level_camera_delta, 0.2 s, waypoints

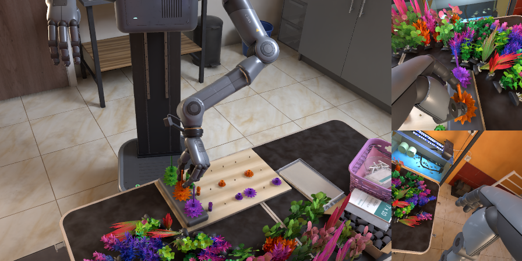R -291 414 883, 0 100 0, 15 0 -99, 96, tips 17 -13 122, 29 106 123, 6 107 125, -18 107 121. L -13 831 855, -41 89 -22, -68 -13 72, 7, tips 16 -30 124, 25 -62 126, 6 -45 69, -13 -42 61. Camera 929, 2 60 80, 100 -3 0

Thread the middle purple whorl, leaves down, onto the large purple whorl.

R500500500 L515496508500500500499t500499500i500500499m500501505r500501504
